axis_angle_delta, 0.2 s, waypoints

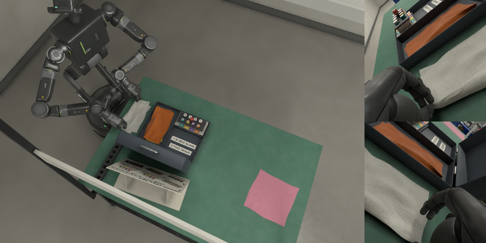R 460 -235 832, 4 5 -100, 97 23 5, 46, tips 15 16 124, 23 77 125, 6 77 126, -10 40 66, -21 39 59. L 411 -28 829, 6 -4 -100, -97 -23 -5, 0, tips 16 -42 122, 23 -56 124, 6 -54 124, -10 -43 56, -22 -41 51. Base. Camera 1309 -639 2564, -28 35 -90, 79 61 -1

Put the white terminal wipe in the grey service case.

right position: 0.0 0.0 0.3; rotation: -0.98 0.20 -0.02 0.2; gripper: 4.6; thumb: 0.0 0.0 0.0; index: 0.0 0.0 0.0; middle: 0.0 0.0 0.0; ring: 0.0 -0.1 0.0; little: 0.0 0.0 0.0
left position: 0.0 0.0 0.0; thumb: 0.0 -0.5 -0.2; index: -0.1 0.3 -0.1; middle: 0.0 0.4 -0.2; ring: 0.0 0.0 0.0; little: 0.0 0.0 0.0
base: 0.0 0.0 0.0
